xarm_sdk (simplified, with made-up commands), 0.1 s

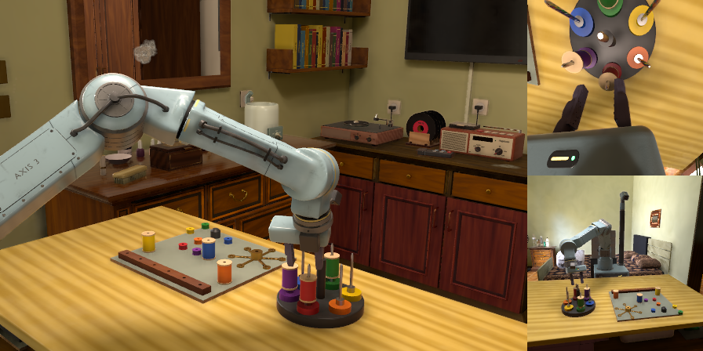R 692 -220 119, 31 13 -94, 44 -90 2, 41. Base. Camera -86 -806 527, 71 66 -25, 68 -73 1
arm.set_servo_cartesian([692.0, -220.2, 118.9, 178.8, -19.8, 26.5])
arm.set_gripper_position(488)
base.move(0.0, 0.0, 0.0)

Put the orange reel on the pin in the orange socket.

arm.set_servo_cartesian([690.3, -182.8, 138.6, 178.8, -19.6, 26.5])
arm.set_gripper_position(544)
